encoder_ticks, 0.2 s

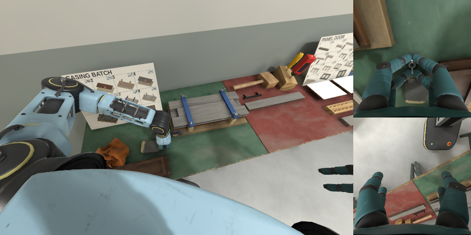R joints 81 121 -62 139 109 -99 -69, 245 -402 291, 0 0 -100, 0 100 0, 112, tips 19 -66 131, 19 66 131, -19 66 131, -19 -66 131. L joints 71 47 -109 126 59 -72 107, 308 135 18, 0 0 -100, -93 -35 0, 0, tips 19 7 130, 19 -8 131, -19 -7 130, -19 8 131. Torso joints 732. Base. Head 16 58. Camera 118 18 618, 51 15 -85, 27 -96 0
2969,3422,1345,3631,3285,917,1264,112,19,-66,131,19,66,131,-19,66,131,-19,-66,131,2858,2584,808,3480,2722,1225,3260,0,19,7,130,19,-8,131,-19,-7,130,-19,8,131,732,0,0,2048,2229,2708

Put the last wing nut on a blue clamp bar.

2969,3422,1344,3631,3285,917,1264,112,19,-66,131,19,66,131,-19,66,131,-19,-66,131,2863,2586,811,3485,2728,1219,3260,0,18,-3,126,19,9,123,-19,8,123,-19,-7,123,732,0,0,2048,2230,2708
